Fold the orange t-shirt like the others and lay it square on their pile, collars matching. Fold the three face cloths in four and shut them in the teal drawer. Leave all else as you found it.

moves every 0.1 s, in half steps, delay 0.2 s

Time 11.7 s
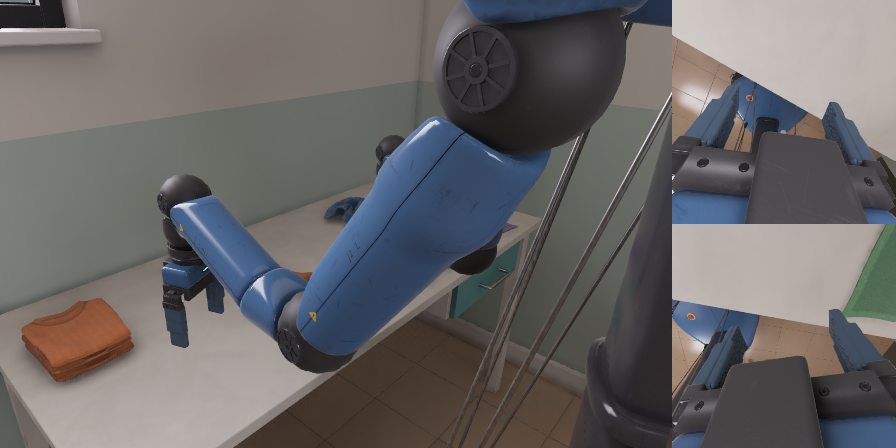C524 R533634519500600500534500594094e562599448 L444628424500600500534500594094e498587367

hold
R499492506502504502500 L494496501
R498482516506510503500 L483492504502502502500
R497472526507518505500 L471486506503506506500
R496464534511524507500 L463482505503508506500
R495458540513526510500 L457480507503506506500
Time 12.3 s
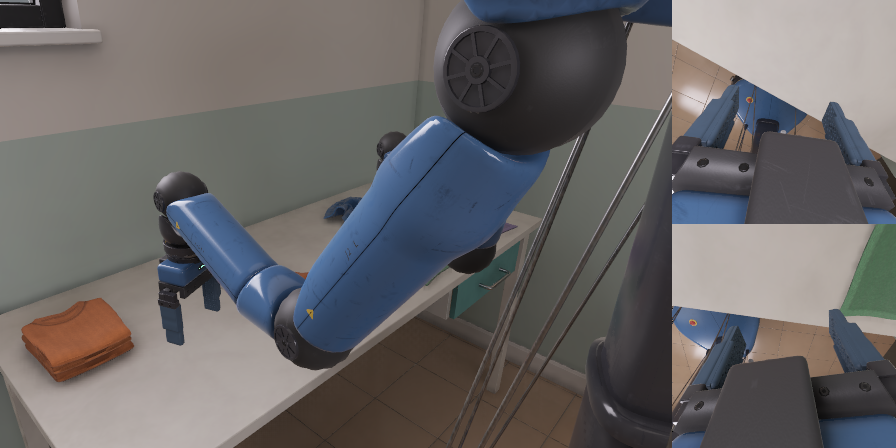C524 R533631522499600503539498592094e562599449 L442627425499600501535500594094e497586368

R495456542513528510500 L455480508503506508500
R497456542513528510500 L457480509503508508500
R497456542513528510500 L457478509505508507500
R497456540513526510500 L457478509505506507500
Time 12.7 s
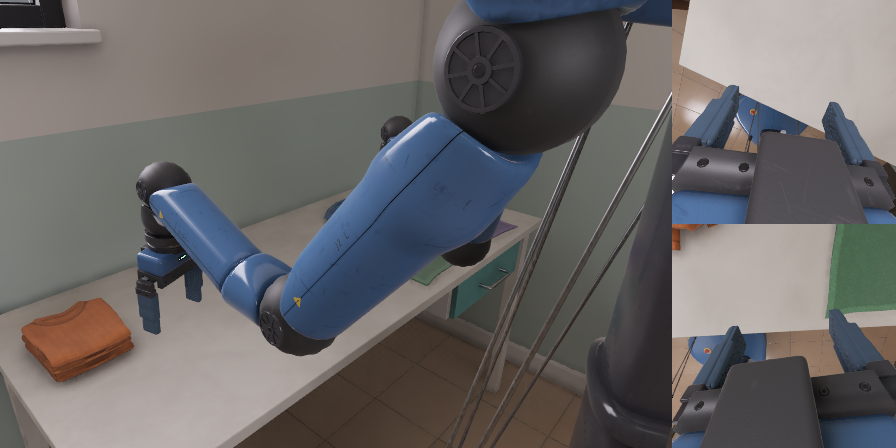C524 R532622530493599513558493581094e560598454 L432622427493600503541500591094e492583370

R497456540513526510500 L457478509505506509500
R497456542513528508500 L457480509503508508500
R497456542513528508500 L459480509503508506500
R497456540513528510500 L457478509505508507500
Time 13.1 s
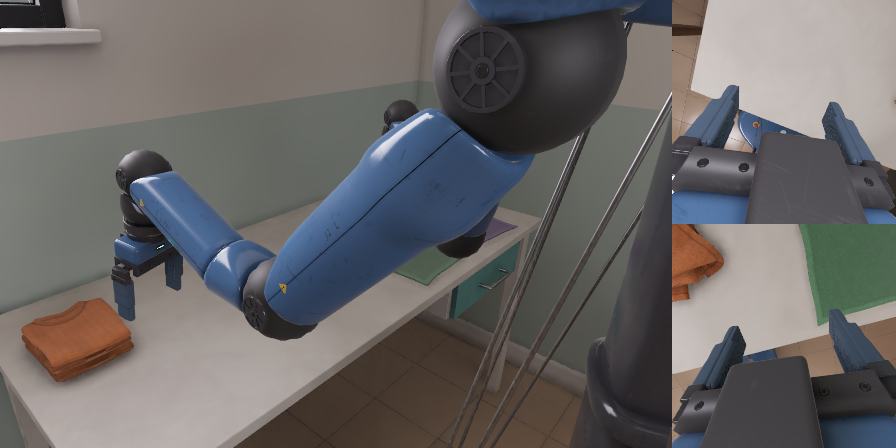C524 R532612540490596525574490567094e559597459 L422618429488599508546499589094e487579372

R497454540513528510500 L457478509505508509500
R497454540513526510500 L457478509503506508500
R497456540513526510500 L457480509503506506500
R499456540513528510500 L457480509505508507500
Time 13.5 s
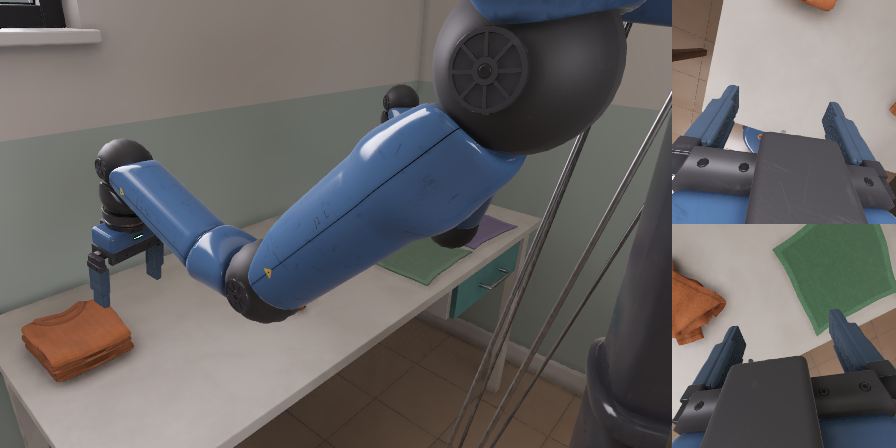C524 R531602549490593536587490548094e557594465 L413613431483598511551499586094e482575374

R499454542513528508500 L457478509505508509500
R499456540513528508500 L459478509503506508500
R499456540513526510500 L457478507503506508500
R499454540513526510500 L457478507505508509500
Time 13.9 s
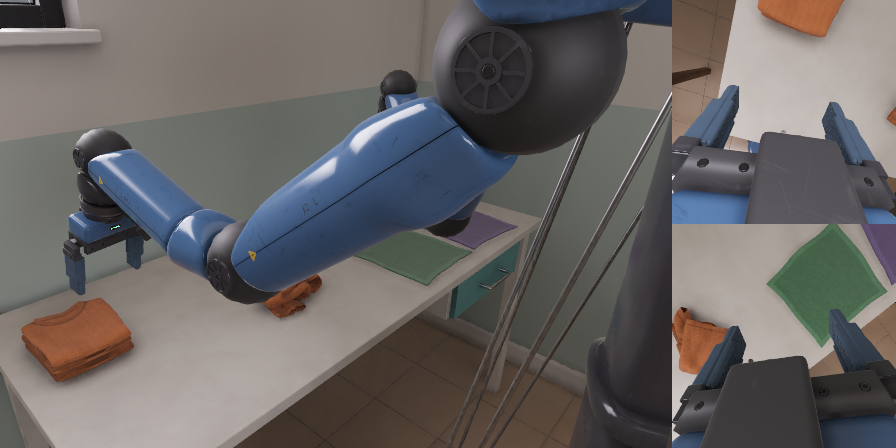C524 R531592558493588547596493527094e555592471 L403609433479596515556499583094e477569375

R499454540513528510500 L459478509505508507500
R498462534511524507500 L465482508503506506500
R499472524507516505500 L473486505503504504500
R500484512506510503500 L486492502502502502500
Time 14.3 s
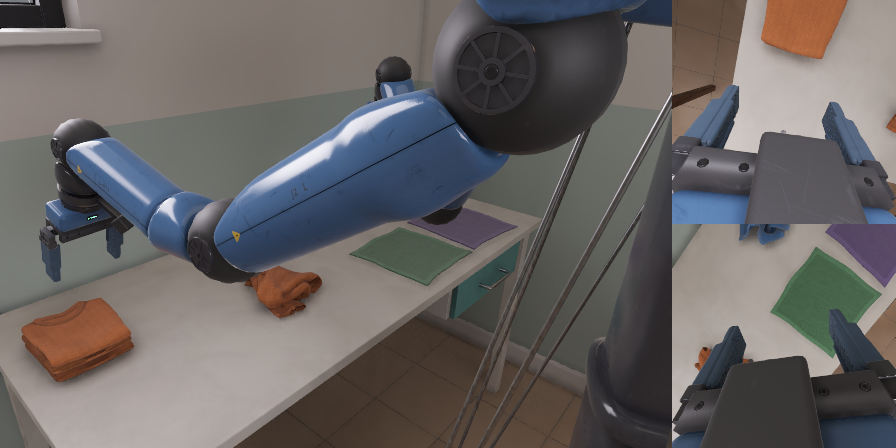C524 R531582567498583556600498506094e552588478 L393604435475595520560500580094e472563376

R501492504 L494496501
L500498500
hold
hold
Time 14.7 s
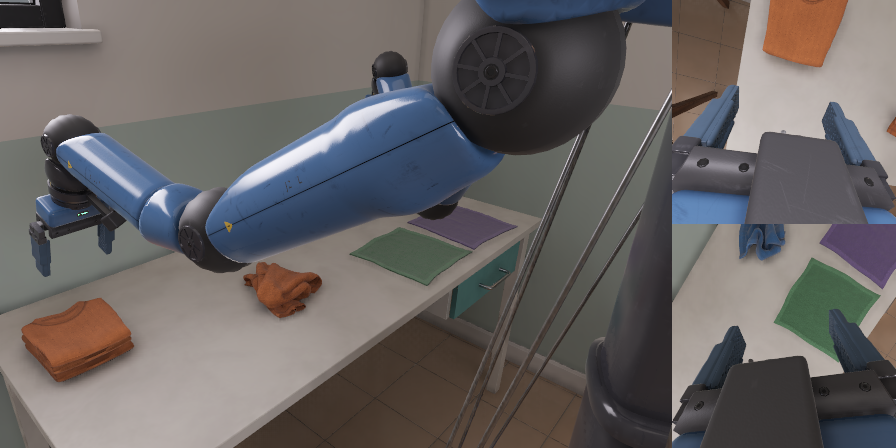C524 R530579570500581559600500500094e551586480 L390603436473594521562500579094e470560377

hold
R520508499496496500500
R545514496494492499500
R565522492492490499500
R580528488490488499500
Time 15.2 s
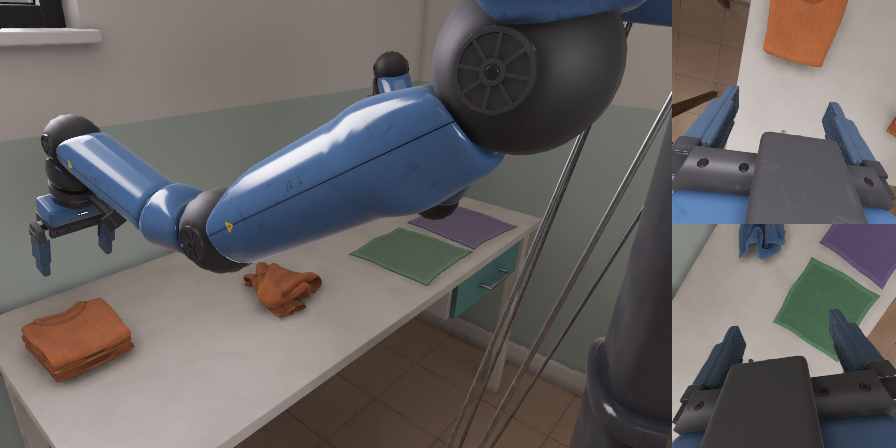C524 R532580570500581558600500501094e552586480 L390603436473594521562500579094e470560377

R585530484490488499500
R583532484490486497500
R579534482488486497500
R575536479488488497500
